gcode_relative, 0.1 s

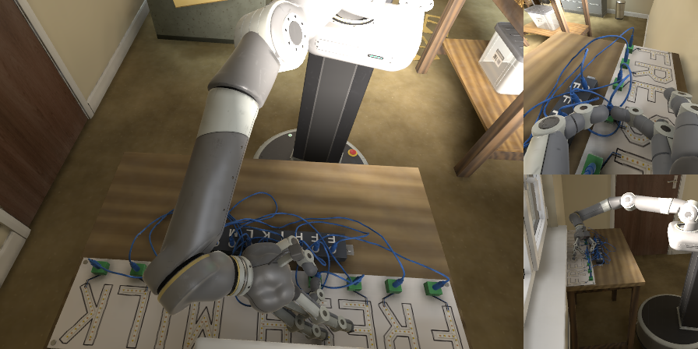R 690 99 53, -42 68 -60, 85 53 -1, 2, tips 0 -15 160, 30 94 176, 0 10 163, -30 94 177. Base. Camera 892 53 645, -54 -19 -82, -35 94 2

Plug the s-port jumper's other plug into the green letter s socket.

G91 G1 X0.1 Y0.0 Z-0.6 A0.0 B0.0 C0.0 S0.6
M100 (middle) 0.0 -1.0 -0.5
